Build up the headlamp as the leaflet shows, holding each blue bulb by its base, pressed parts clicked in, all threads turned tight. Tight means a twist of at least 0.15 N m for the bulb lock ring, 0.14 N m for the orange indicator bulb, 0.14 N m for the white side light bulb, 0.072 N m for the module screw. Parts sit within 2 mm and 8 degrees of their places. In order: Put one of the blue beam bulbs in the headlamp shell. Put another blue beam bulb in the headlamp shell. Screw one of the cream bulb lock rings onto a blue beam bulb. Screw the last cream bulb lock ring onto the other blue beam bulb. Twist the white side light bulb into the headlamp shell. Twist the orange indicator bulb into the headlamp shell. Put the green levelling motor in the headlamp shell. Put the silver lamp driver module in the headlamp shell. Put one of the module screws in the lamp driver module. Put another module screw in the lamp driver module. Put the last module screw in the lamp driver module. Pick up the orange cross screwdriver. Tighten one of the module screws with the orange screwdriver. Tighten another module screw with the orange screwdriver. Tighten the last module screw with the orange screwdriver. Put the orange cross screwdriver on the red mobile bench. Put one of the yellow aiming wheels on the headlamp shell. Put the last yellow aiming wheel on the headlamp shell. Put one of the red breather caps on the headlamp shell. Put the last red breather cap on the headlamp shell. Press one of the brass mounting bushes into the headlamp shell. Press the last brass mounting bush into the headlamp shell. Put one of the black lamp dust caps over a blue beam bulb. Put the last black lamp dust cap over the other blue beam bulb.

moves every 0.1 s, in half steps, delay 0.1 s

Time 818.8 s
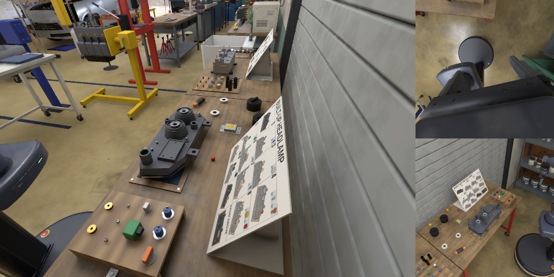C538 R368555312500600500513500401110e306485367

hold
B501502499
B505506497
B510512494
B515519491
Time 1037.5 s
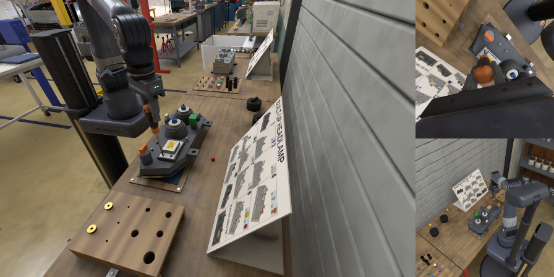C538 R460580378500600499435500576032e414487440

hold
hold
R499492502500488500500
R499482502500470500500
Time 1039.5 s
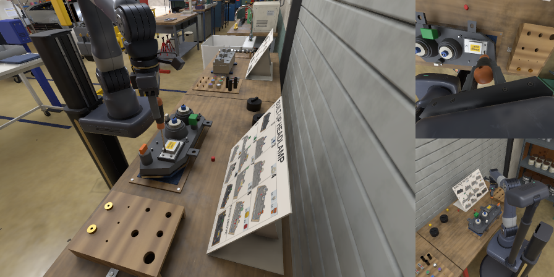C538 R465575378500600500536500407032e416488439

R507500498500400500500
R506498500500398500500
R506498500500398500500
R506500500500400500500
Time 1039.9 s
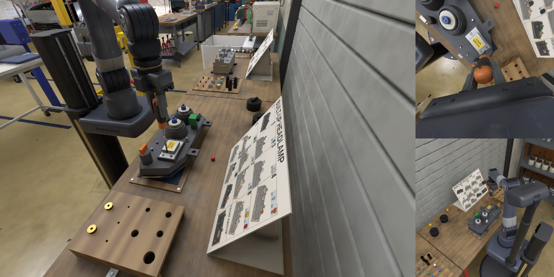C538 R467575377500600500591500459032e417488438

R507500498500402500500
R505498498501406498500
R503502499501426498500
R502504501498452499500
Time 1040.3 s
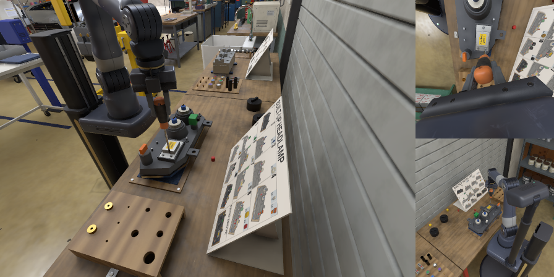C538 R468575377500600500596500529032e417488437

R502504501498472499500
R500500500500488500500
hold
hold
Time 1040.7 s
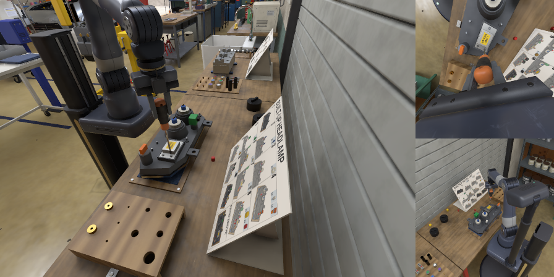C538 R468576377500600500589500546032e418488437

R500500500500500500500
hold
hold
R497498501
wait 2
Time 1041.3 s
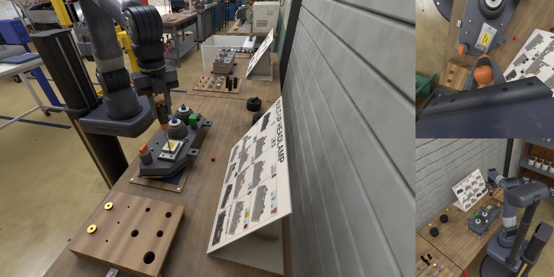C538 R468576377500600500589500546032e418488437

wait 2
R500504500
R500510500
R500514500
R498512499
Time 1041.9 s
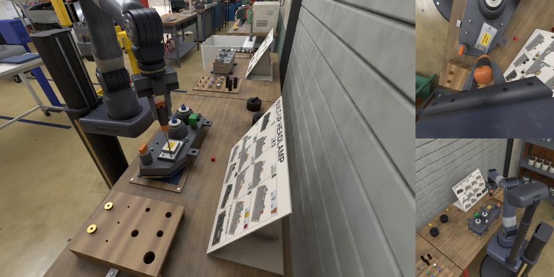C538 R468578377500600500589500546032e418489437

R498508499
hold
R500504500
hold
R500504500500506500500
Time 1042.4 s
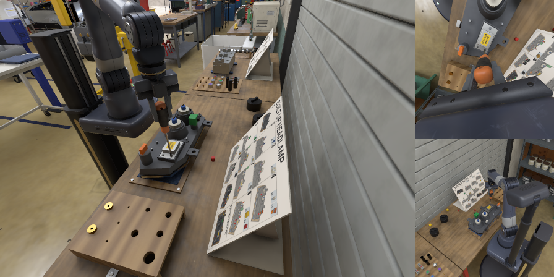C538 R468579377500600500589500546032e418489436

R500504500500546500500
R500504500500588500500
R502504501498606499500
R502506501500612500500
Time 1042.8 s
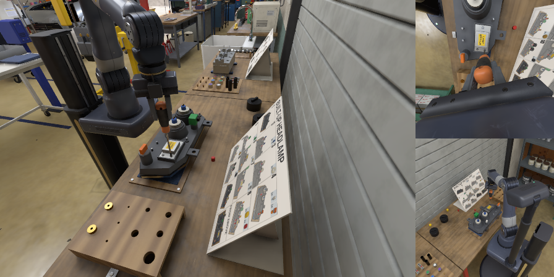C538 R469579377500600500600500493032e418489436

R501506498500610500500
R501504498500612500500
R501504498500610500500
R501504498500608500500
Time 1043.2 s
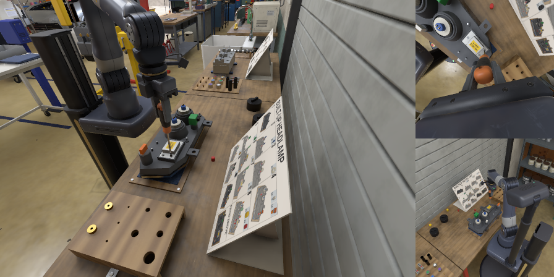C538 R469579377500600500562500422032e419489436

R500504500500610500500
R498504499500610500500
R499504497500610500500
R499504497502610501500
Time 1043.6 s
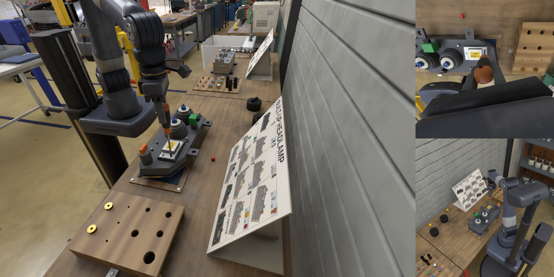C538 R469579376500600500484500401032e419489436

R498504499500612500500
R498504499500602500500
R498504499500564500500
R500504500500524500500
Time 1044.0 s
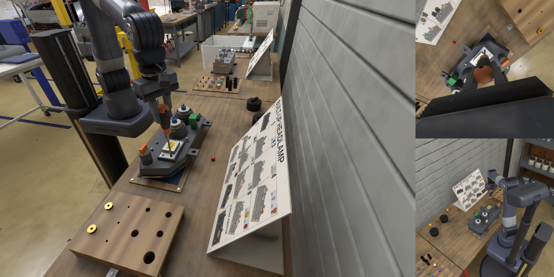C538 R469579376500600500425500434032e419489436

R499504502500504500500
hold
R498504499500508500500
R498502499502546501500
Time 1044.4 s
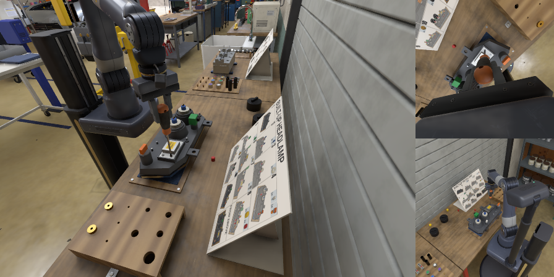C538 R469579376500600500422500437032e419489436

R498502499502588501500
R497502501500606500500
R497502503500610500500
R497502501500610500500
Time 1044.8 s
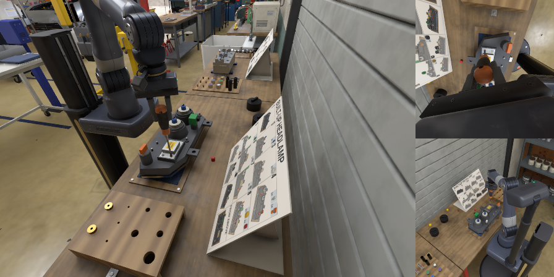C538 R468579376500600500400500506032e419489436

R497502501500610500500
R497502501501610498500
R497502501501610498500
R499502502500608500500
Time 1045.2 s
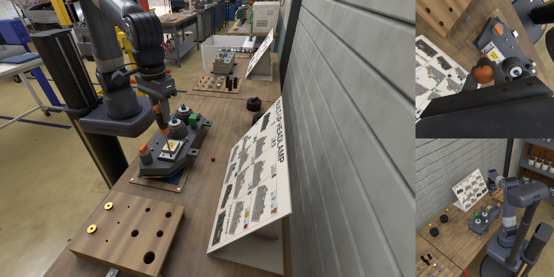C538 R468579376500600500437500578032e418489436

R499502502500612500500
R499502502500612500500
R499502502500608500500
R501502503500610500500
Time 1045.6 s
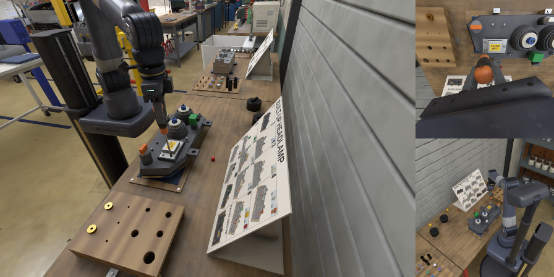C538 R468579376500600500516500599032e418489436

R501502503500602500500
R499502502500564500500
hold
hold
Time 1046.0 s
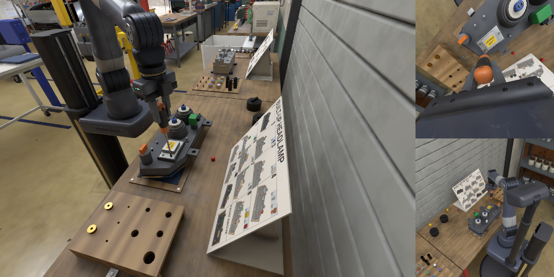C538 R468579377500600500561500580032e418489436

R500502500500500500500
hold
hold
R499496502
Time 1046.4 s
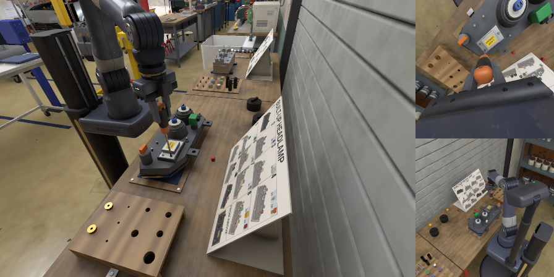C538 R468579377500600500561500579032e418489436

R499490502498492499500
R497490501498452499500
R498496499500408500500
R499500497502390501500
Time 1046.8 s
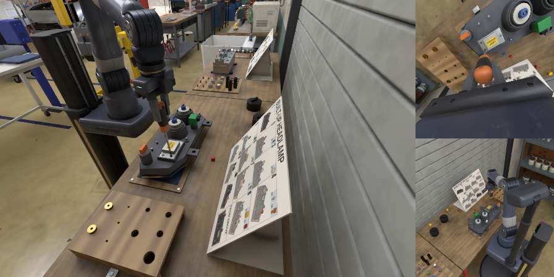C538 R468578377500600500528500596032e418488437

R499500497500388500500
R498498499501388498500
R498498499500388500500
R501498498500386500500
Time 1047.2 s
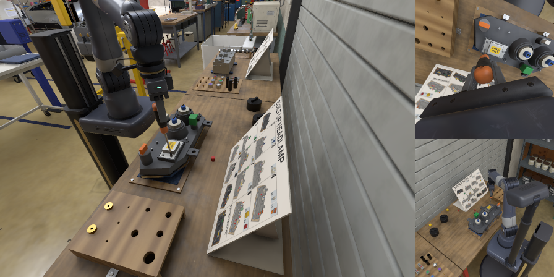C538 R468578376500600500445500584032e418489437

R503498499500386500500
R501500498500384500500
R500500500500386500500
R500498500500386500500
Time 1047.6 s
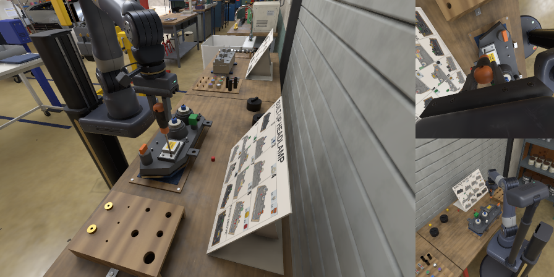C538 R468578376500600500401500513032e418489436

R502498501500384500500
R502500501500388500500
R502500501500384500500
R499498502500386500500
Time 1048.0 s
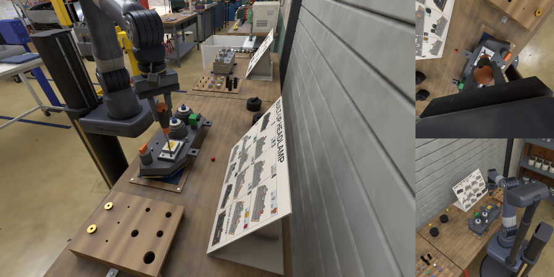C538 R469578376500600500427500431032e419489436

R499498502500388500500
R501500503500386500500
R501500503500384500500
R499498502500386500500
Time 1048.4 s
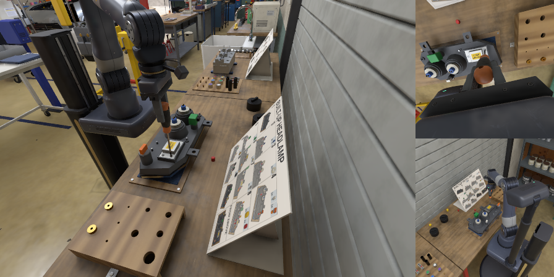C538 R469578376500600500505500400032e419489436

R499498502500386500500
R499498502498386499500
R497500503498394499500
R497506503500432500500
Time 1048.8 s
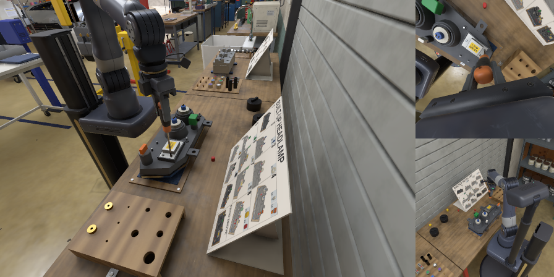C538 R469578377500600499578500438032e418489437

R500510500500486500500
R501506498500544500500
R499502497500590500500
R499502497500612500500
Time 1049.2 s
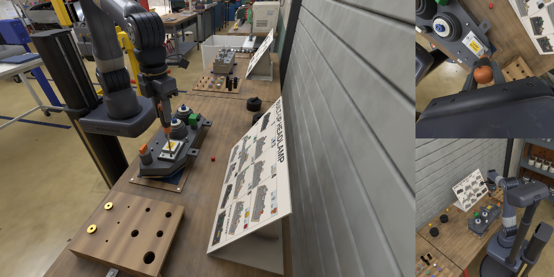C538 R469579377500600500560500420032e419489436

R498502499500614500500
R498502499500616500500
R498502499500614500500
R499502497500616500500
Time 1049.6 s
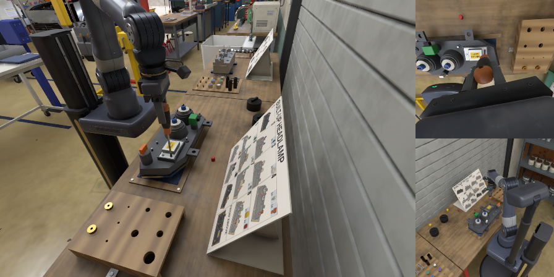C538 R469579376500600500478500402032e419489436

R498502499502616501500
R498502499500616500500
R496502499500614500500
R496502499500614500500
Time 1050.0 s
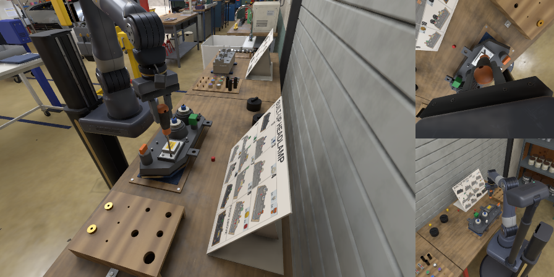C538 R469579376500600500411500455032e419489436

R497502501500614500500
R497502501500616500500
R497502501500614500500
R497502501501618498500
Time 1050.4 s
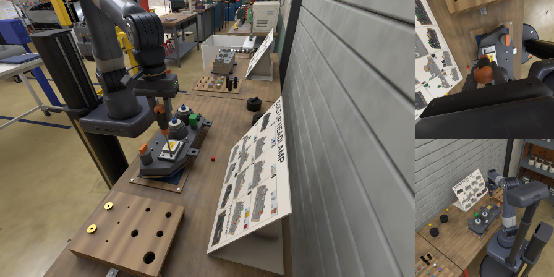C538 R468579376500600500408500538032e419489436

R497502503501616498500
R499502504500614500500
R499502502500614500500
R499502502501616498500
